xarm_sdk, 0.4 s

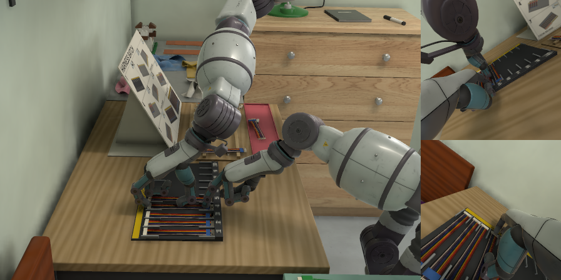R 682 142 7, 2 1 -100, 99 10 2, 36, tips 25 24 133, 23 105 136, 8 54 93. L 509 161 13, 7 -1 -100, -100 -2 -7, 0, tips 44 -96 117, 40 -136 150, 7 -50 81. Base. Camera 594 1237 697, -1 -91 -42, -100 0 3
right.set_servo_cartesian([682.1, 141.6, 7.1, 178.9, -0.3, 95.9])
right.set_gripper_position(256)
right.move_thumb(24.9, 23.6, 133.1)
right.move_index(23.4, 105.3, 136.2)
right.move_middle(8.4, 54.4, 93.1)
left.set_servo_cartesian([508.6, 160.8, 13.3, -176.2, -0.6, -88.7])
left.set_gripper_position(0)
left.move_thumb(43.9, -95.9, 116.9)
left.move_index(39.9, -135.6, 149.6)
left.move_middle(7.2, -49.7, 80.5)
base.move(0.0, 0.0, 0.0)

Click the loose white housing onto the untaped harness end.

right.set_servo_cartesian([684.4, 142.3, -2.6, 180.3, -0.3, 96.0])
right.set_gripper_position(134)
right.move_thumb(22.4, 20.4, 138.1)
right.move_index(26.2, 74.2, 133.2)
right.move_middle(8.4, 54.4, 93.2)
left.set_servo_cartesian([504.3, 162.8, -2.2, -180.9, 0.6, -88.6])
left.move_thumb(43.8, -96.0, 116.8)
left.move_index(37.2, -118.6, 154.0)
left.move_middle(7.3, -49.8, 80.4)
base.move(-0.1, 0.0, 0.0)
